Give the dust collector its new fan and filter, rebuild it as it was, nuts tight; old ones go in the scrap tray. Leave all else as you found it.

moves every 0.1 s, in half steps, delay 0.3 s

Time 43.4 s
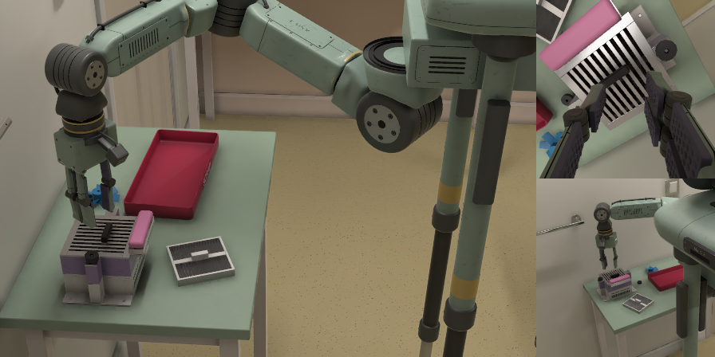C533 R432703536500600500429500430038e483644610

R499524480500538500500
R498512492
R500502498498504500500
R500500500
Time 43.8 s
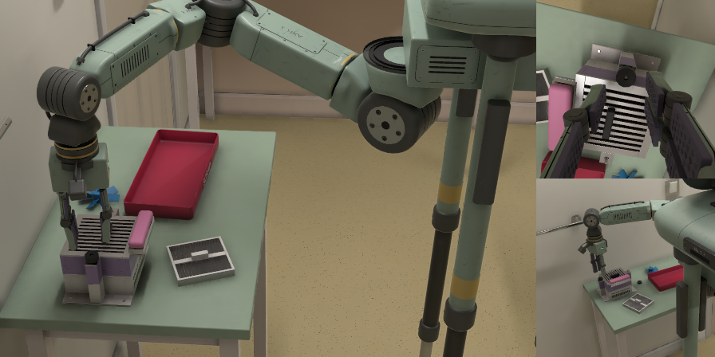C533 R431707524500600500401500490038e478645602

R500500502500500500500
hold
R500502500500502500500
R502510500500520500500e502494500
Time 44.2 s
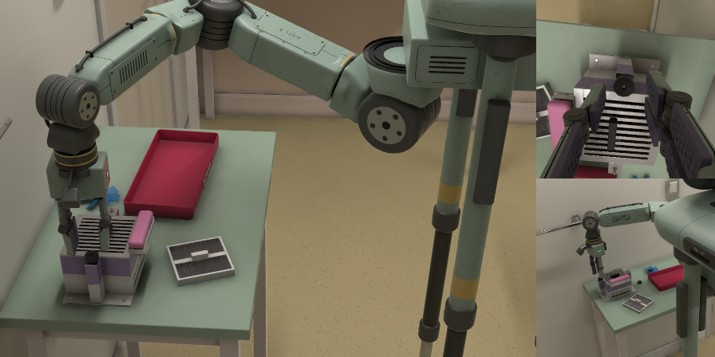C533 R431709523500600500400500497038e478646601

R504518501500538500500e504490501
R504522501500532500500
R502522501
R500518500
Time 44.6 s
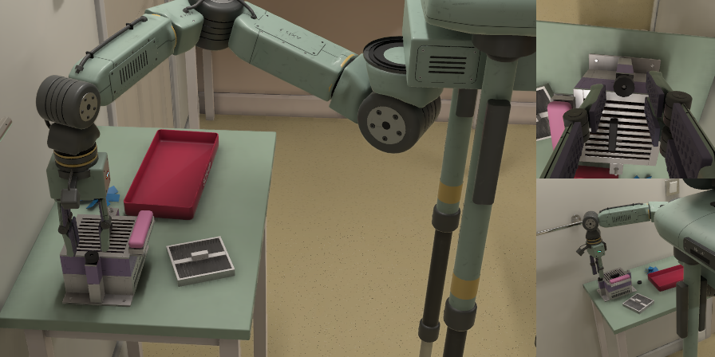C533 R431710524500600500400500506038e478645601

R500512500500500500462
hold
hold
hold
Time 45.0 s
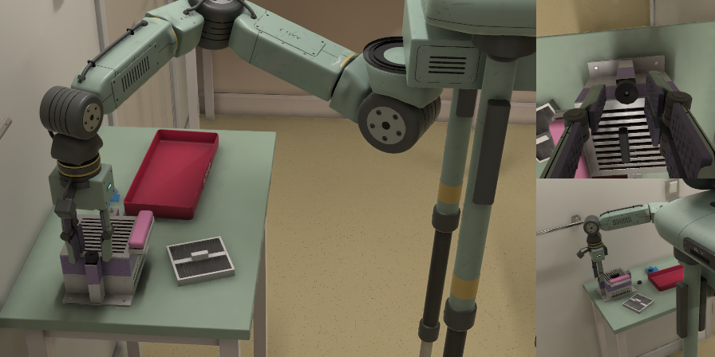C533 R431714524500600500401500516038e478646601

hold
hold
hold
hold
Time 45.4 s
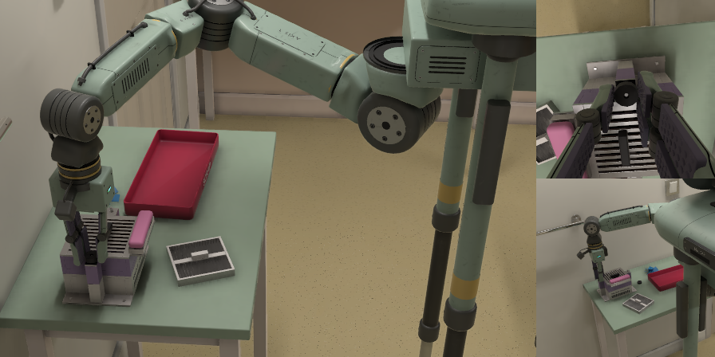C533 R431714524500600500401500516021e478646601

R500500500500490500500
R500500500500450500500
R500500502500406500500e495520505
R500500500500382500500
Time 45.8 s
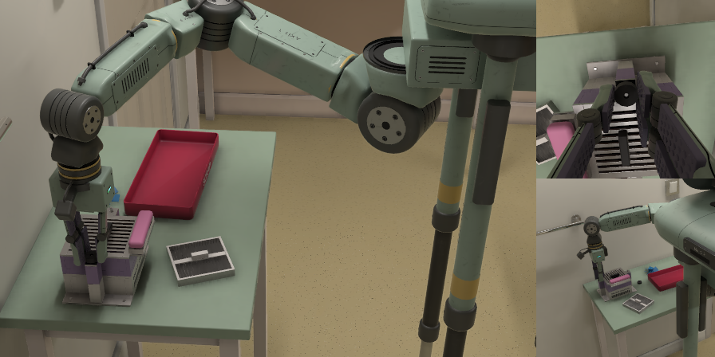C533 R431714524500600500401500516020e477647601

R500500500500378500500e495522503
R500500500500378500500
R500500500500378500500e497520503
R500500500500378500500
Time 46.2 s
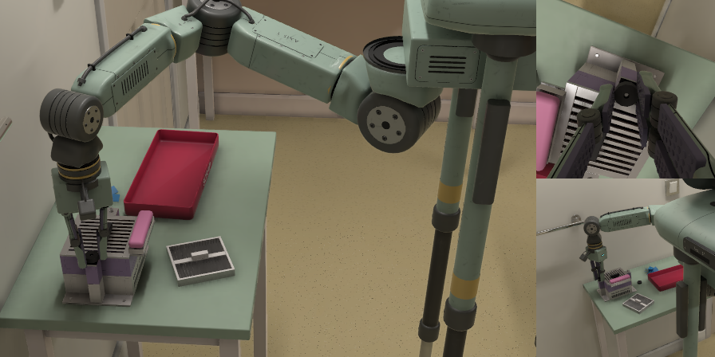C533 R431714524500600500412500452020e476651602

R500500500500378500500e496520501
R500500500500378500500
R500500500500376500500e496516499
R500500500500376500500
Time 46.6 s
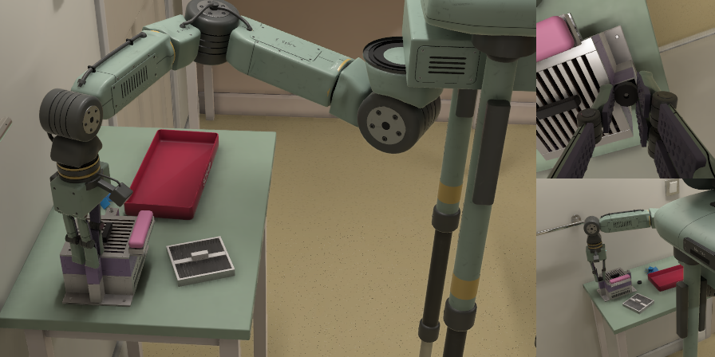C533 R431714524500600500470500405020e476655603

R500500500500376500500e495514497
R500500500500376500500
R502500500500378500500e498512500
R502500500500374500500
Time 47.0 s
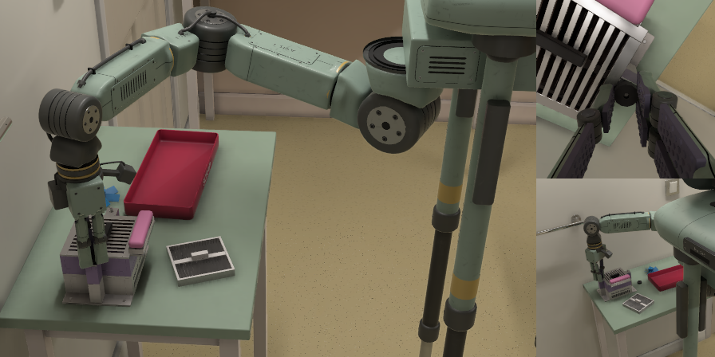C533 R431714524500600500553500415020e475659603

R502500500500376500500e498512499
R502500500500376500500
R502500500500376500500e500506502
R502500501500378500500
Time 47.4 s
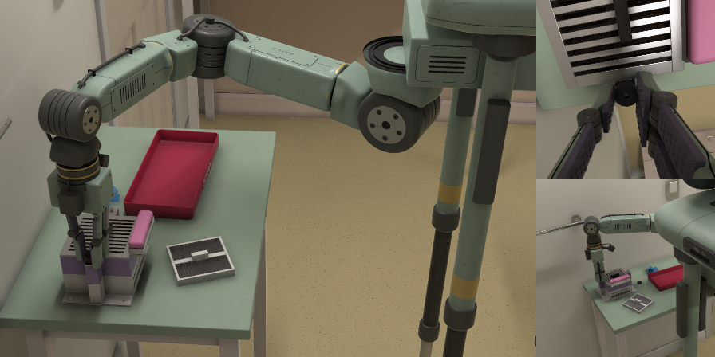C533 R431714523500600500599500487020e474662602

R502500501500376500500e501508504
R502500501500378500500
R502500501500378500500e501510504
R502500501500374500500
